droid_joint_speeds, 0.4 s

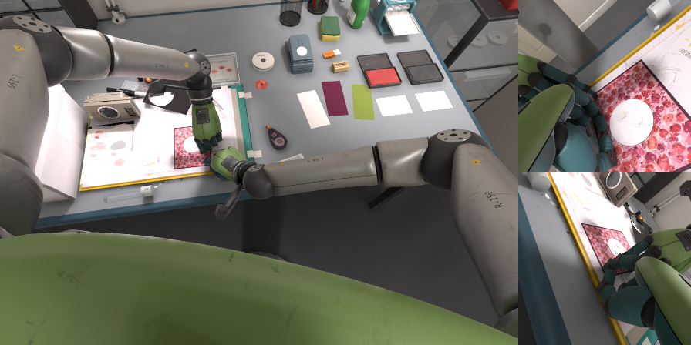R joints 61 5 -117 93 5 -43 71, 371 175 -1, 17 10 -98, 46 87 17, 0, tips 32 78 94, 29 110 121, 6 40 64, -10 38 59, -22 37 55. L joints 74 34 -118 66 -56 77 40, 449 258 -3, -2 -1 -100, 93 36 -2, 0, tips 17 -34 106, 19 -55 108, 6 -44 69, -10 -41 60, -22 -40 55. Camera 107 13 681, 39 9 -92, 23 -97 0

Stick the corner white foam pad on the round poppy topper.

[0.00, 0.00, 0.00, 0.00, 0.00, 0.00, 0.00, 1.00, 0.000, 0.000, 0.000, 0.000, 0.000, 0.000, 0.000, 0.000, 0.000, 0.000, 0.000, 0.000, 0.000, 0.000, 0.000, 0.00, 0.00, 0.00, 0.01, 0.00, -0.01, 0.01, 1.00, 0.003, -0.003, 0.000, 0.000, 0.000, 0.000, 0.000, 0.000, 0.000, 0.000, 0.000, 0.000, 0.000, 0.000, 0.000]
